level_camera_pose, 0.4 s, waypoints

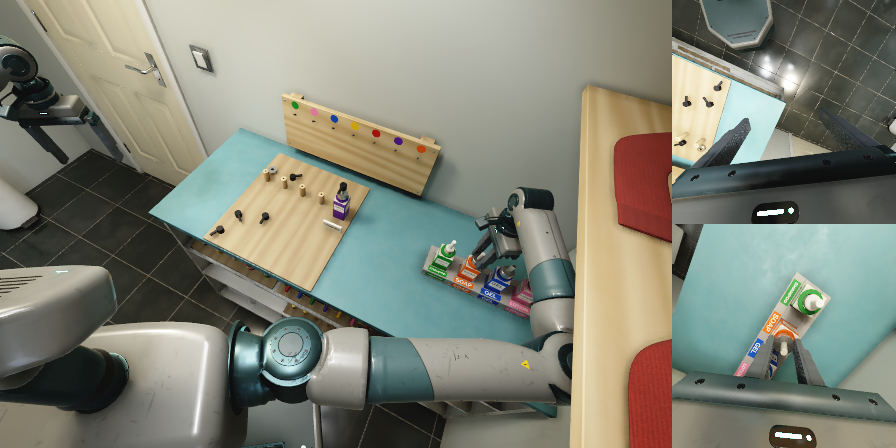R 450 763 411, 0 100 0, 3 0 100, 35. L -635 587 602, 0 100 0, -99 0 -11, 128. Base. Camera 894, 3 82 57, 100 -4 0
R613691353500600500503500600035 L341647400500600500401500489128 B500500500

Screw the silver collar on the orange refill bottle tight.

R613691353500600500589500545028
